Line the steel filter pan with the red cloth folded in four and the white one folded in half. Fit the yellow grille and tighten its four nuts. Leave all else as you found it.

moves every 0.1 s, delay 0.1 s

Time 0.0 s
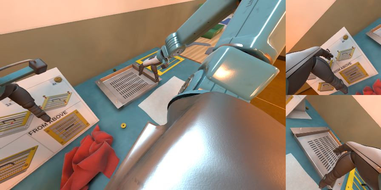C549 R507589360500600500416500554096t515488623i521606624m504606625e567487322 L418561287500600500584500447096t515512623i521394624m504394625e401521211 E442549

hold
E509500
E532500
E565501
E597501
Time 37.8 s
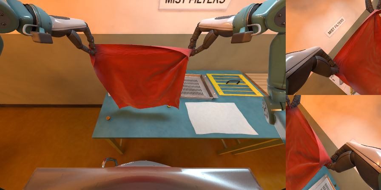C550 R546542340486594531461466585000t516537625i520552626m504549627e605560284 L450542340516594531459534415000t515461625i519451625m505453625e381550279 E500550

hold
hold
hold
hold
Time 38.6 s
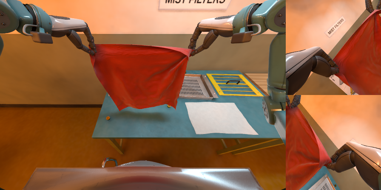C550 R546542340486594531461466585000t516537625i520552626m504549627e605560284 L450542340516594531459534415000t515461625i519451625m505453625e381550279 E500550

hold
hold
hold
hold
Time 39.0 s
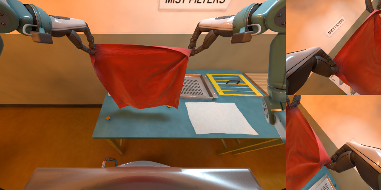C550 R546542340486594531461466585000t516537625i520552626m504549627e605560284 L450542340516594531459534415000t515461625i519451625m505453625e381550279 E500550

hold
hold
hold
hold
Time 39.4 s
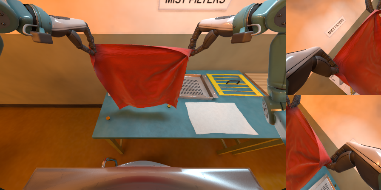C550 R546542340486594531461466585000t516537625i520552626m504549627e605560284 L450542340516594531459534415000t515461625i519451625m505453625e381550279 E500550

hold
hold
hold
hold
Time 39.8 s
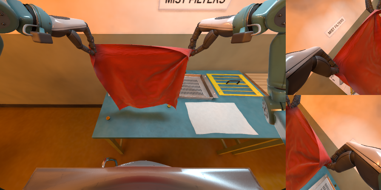C550 R546542340486594531461466585000t516537625i520552626m504549627e605560284 L450542340516594531459534415000t515461625i519451625m505453625e381550279 E500550

hold
hold
hold
hold
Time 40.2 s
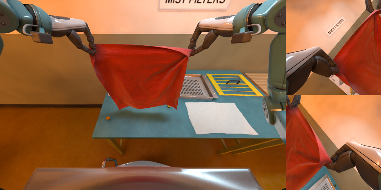C550 R546542340486594531461466585000t516537625i520552626m504549627e605560284 L450542340516594531459534415000t515461625i519451625m505453625e381550279 E500550

hold
R501504497 L499502497
R500507492 L499504492499499501500
R500512483498500499500 L498506483
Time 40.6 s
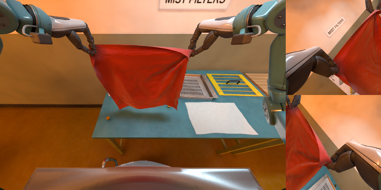C550 R546543339486594531461466585000t516537625i520552626m504549627e606561284 L450542339515594531459534415000t515461625i519451625m505453625e381550279 E500550

R499517475 L497508476498500501500
R498522469497500499500 L496511470497500502500
R498525468497501499500 L497512467497500502500
R499527473 L497515473
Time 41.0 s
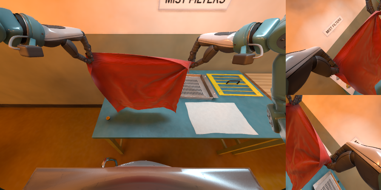C550 R545550328487595528460469586000t516537625i520552626m504549627e609564279 L449546329513595528459531414000t515461625i519451625m505453625e377550274 E500550

R499527482499500499500 L497518482
R500528495500499500500 L497522495501500499500
R500529507502500501500 L498525507502500498500
R501530516504500501500 L498528517504501498500
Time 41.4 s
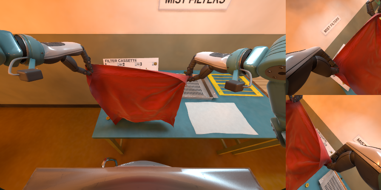C550 R545562323487595528460469586000t516537625i520552626m504549627e612571271 L448554323514595528458532415000t515461625i519451625m505453625e373552267 E500550

R501531523505500502500 L499530524505503498500
R501532527505500502500 L498531528505504497500
R501533530506500502500 L498532531505506497500
R501533531506500502500 L498533532505507497500
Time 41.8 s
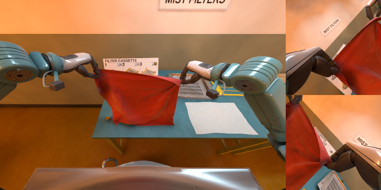C550 R545574333484593534461462584000t516537625i520552626m504549627e612579263 L448566333519592533455538419000t515461625i519451625m505453625e372558261 E500550

R501533532505499502500 L499533533505506498500
R502533533504498502500 L499532533504506498500
R502533533503497501500 L499533533503506499500
R501533533502496501500 L499533534503506499500
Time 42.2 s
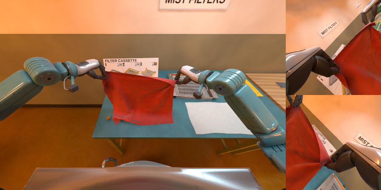C550 R545587347480590540461456581000t516537625i520552626m504549627e609586260 L448579347526590536449544426000t515461625i519451625m505453625e374566262 E500550

R501532533502496501500 L499532534502506499500
R501532533502497500500 L499532534501506499500
R500533532501498500500 L499532533501505500500
R500533532 L499532533502504500500
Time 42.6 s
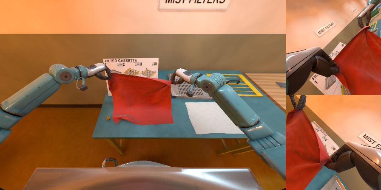C550 R545601361477589540457454578000t516537625i520552626m504549627e604588263 L449593361531589535443546432000t515461625i519451625m505453625e381571268 E500550

R500533532501499500500 L499533533501504500500
R501533532 L499533533501504500500
R501533530 L499532530500504500500
R501532522500499499500 L499532521500505501500
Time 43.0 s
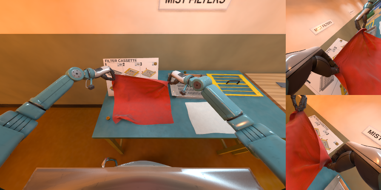C550 R545614374476588540456453577000t516537625i520552626m504549627e598588270 L449606375533588533439547436000t515461625i519451625m505453625e392576277 E500550

R501530511499498499500 L499531509500506502500
R501527497498496498500 L499530494499508502500
R501525485498495498500 L499528480498509503500
R501521476497495498500 L499525470498510503500
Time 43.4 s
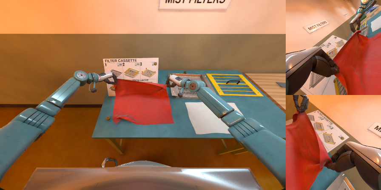C550 R546626377476590538452456576000t516537625i520552626m504549627e593587275 L449619376535589528432545443000t515461625i519451625m505453625e402580282 E500550

R501517471496495497500 L498522465498511504500
R500513469496494497500 L499520463498511504500
R500512469496494497500 L499519463497510504500e484503483
R501511470496495497500 L499518464497510504500
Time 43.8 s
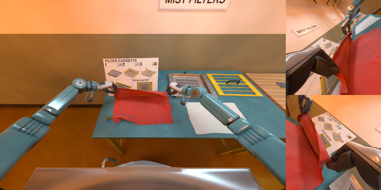C550 R546633365477592531445461574000t516537625i520552626m504549627e598589269 L448629361534592521421539453000t515461625i519451625m505453625e398584275 E500550

R500510472496495497500 L499517466497509504500
R500508475496496498500 L500516469498508504500
R500507480497497498500 L500513474498507503500
R500505486498498499500 L499510482499505502500
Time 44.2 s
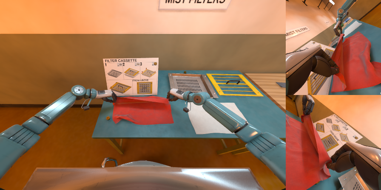C550 R546637353479595525439468572000t516537625i520552626m504549627e603589262 L448636347530594514414533462000t515461625i519451625m505453625e392585268 E500550

R500503491499498499500 L500506490499503501500
L500503495
hold
R500500500
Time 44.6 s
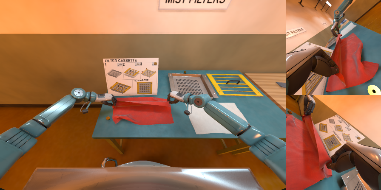C550 R546638350480595523437469571000t516537625i520552626m504549627e605589260 L448638343529595511412531465000t515461625i519451625m505453625e391585266 E500550

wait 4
R500501498 L500501497500501501500
R500502494 L500503493500503501500
R501504489499499500500 L499505486500505501500
R501507485499498499500 L499507481500506500500
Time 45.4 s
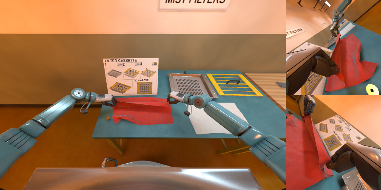C550 R546639348480595523437469571000t516537625i520552626m504549627e605589259 L448639342529595511411531467000t515461625i519451625m505453625e390585265 E500550

R501509481499498499500 L499509476500508501500
R501509479499498499500 L499510473500509501500
R501509479499498499500 L499510471499509501500
R500510480499498499500 L499510472499509501500
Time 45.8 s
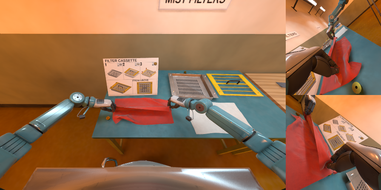C550 R546642341480596521435471570000t516537625i520552626m504549627e608589254 L447642332528596508407529477000t515461625i519451625m505453625e388586261 E500550

R500510483499498499500 L499511475499509502500e494498493
R500510486498499499500 L500511479500508502500e495498495
R500510491 L500510483500506502500
R500510496498500499500 L500510486499505502500
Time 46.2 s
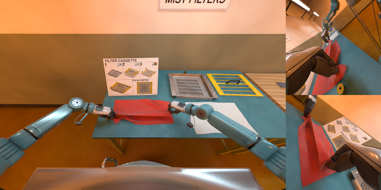C550 R546646333481596519433473569000t516537625i520552626m504549627e610589250 L447647321527596504404527489000t515461625i519451625m505453625e385586257 E500550

R500510499 L500509490499505502500
R500509501499499499500 L500508493500504501500
R501508502 L499507496500503501500
R501507503500500499500 L499506497
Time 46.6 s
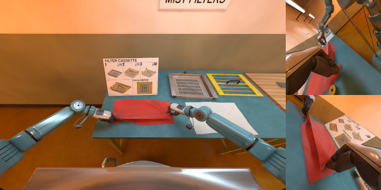C550 R546650332482597517432475569000t516537625i520552626m504549627e609590250 L447650316525597502403525495000t515461625i519451625m505453625e386586256 E500550

R501505503 L500503499500502500500
R500503502 L500502499
hold
R500501500
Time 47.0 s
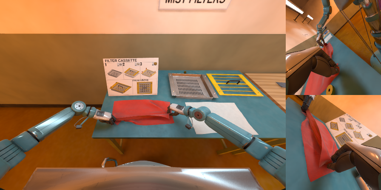C550 R546652333483597517432476569000t516537625i520552626m504549627e608591251 L447652315525597501403525498000t515461625i519451625m505453625e386587257 E500550

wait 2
Rt502522492i499487494
Rt501514495i500494497m500498497 Lt502488495i502506497m499500498
Rt500499498i501507499m500511499 Lt501503499i502490501m499487500
Rt500488500i501515500m500519499 Lt500513500i502480501m499483500
Rt499486500i501516500m500516499 Lt500516500i500480500m500481500
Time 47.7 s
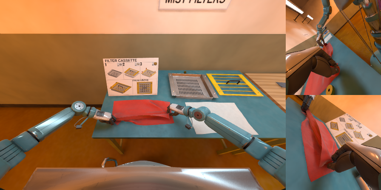C550 R546653333483597517432476569001t516538624i521554625m504553626e608591251 L447652315524597501403524498000t515461624i521449625m504449625e386587257 E500550

Ri500512500m500511499 Lt500513501
Ri500504500m500504500 Lt500505500i500496500
Rt500499500
hold
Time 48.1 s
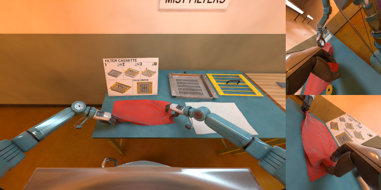C550 R547653333483597517432476569030t515524624i521570625m504569625e608591251 L447652315524597501403524498030t515476624i521430625m504431625e386587257 E500550

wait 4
R500499499 L500499499
R501497498499500500500 L499497498500500501500
R501493497499500499500 L499494497500499502500
R501488497498500498500 L499490496500499503500
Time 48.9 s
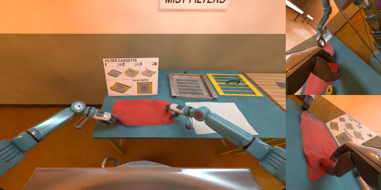C550 R547652333483597517432476569030t515524624i521569625m504570625e608590251 L447652315524597501403524498030t515476624i521431626m504430625e386587256 E500550

R501482498498500498500 L500482496500498503500
R500475500498500498500 L502475498500496503500
R499468502497500497500 L503469500499495503500
R499464504497500497500 L504465502499494503500
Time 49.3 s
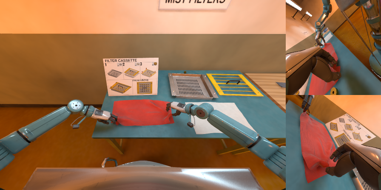C550 R547645332486598514431480570030t515524624i521569625m504570625e610588251 L447645313519598502402520494030t515476624i521431626m504430625e381582255 E500550

R498466505498500498500 L504466502500494503500
R498472503498500498500 L504471502500495502500
R499479502 L503479502500496501500
R500487502 L501487502500498501500
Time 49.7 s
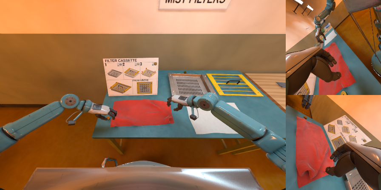C550 R546631333490599511431485570030t515524624i521569625m504570625e612584255 L448631314515599503402515486030t515476624i521431626m504430625e377576255 E500550

R500494501 L501494501
L501498500499500500500
hold
hold
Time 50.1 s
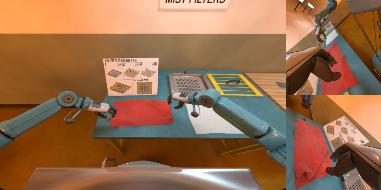C550 R546627334490599510431486571030t515524624i521569625m504570625e613583256 L448627315514599502402514484030t515476624i521431626m504430625e376575255 E500550

R499498502t500497500i500503500m500502500 L502498501500498500500t500503500i500497499m500497500
R498495504499500500500t500492500i500508500m500508500 L504495503500495500500t500509500i500491499m500492500
R498490508499500499500t500486500i500513500m500513500 L508490506500491500500t500514500i500487500m500487500
R497487511i500511500m500511500 L512486510499488500500
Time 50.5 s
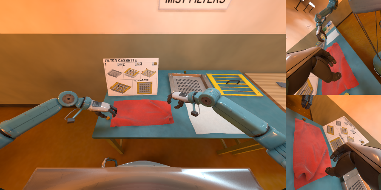C550 R546626335490599510431486571036t515522624i521572625m504572625e612583257 L449626315514599503403514481036t515479624i521427625m504427625e376575256 E500550

R496483514 L516483512499485501500
R496480516499499499500 L518481512499482501500t500502500i500498500
R497479516 L518479513499481500500
R496479516499500499500 L518479513498481500500
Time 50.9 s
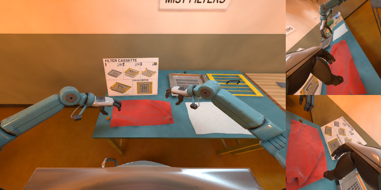C550 R545619340492599509430488570058t515510624i521583625m504583625e610582263 L455619320512599504409513460057t515490624i521417625m504417625e378575259 E500550

R496479516499500499500 L518479513498481500500
R496479517 L519479514499481500500
R496480517499500499500 L519479514499481501500
R496480516 L519479513499481501500
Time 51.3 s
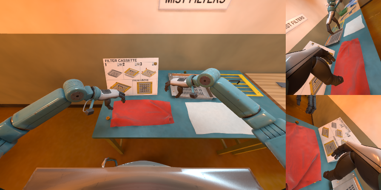C550 R543610347493599507430490570058t515510624i521583625m504583625e606579271 L463610326510599505424511436057t515490624i521417625m504417625e383578265 E500550

R496479516499499499500 L518480513499481500500
R496479516 L518480513499481500500
R496479517500500499500 L518479513498481500500
R496480516499500499500 L519479513498482501500
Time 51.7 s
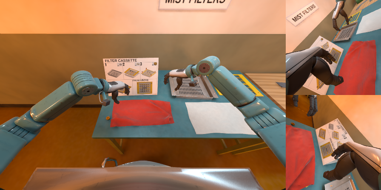C550 R541601354494600506429492570058t515510624i521583625m504583625e602575279 L471601331508600506444509417057t515490624i521417625m504417625e394581275 E500550

R495480516 L519479513499482501500
R496480516500500499500 L519480514499481501500
R496479516500500499500 L519480513499481501500e534489525
R496479517499500499500 L518479513499482501500
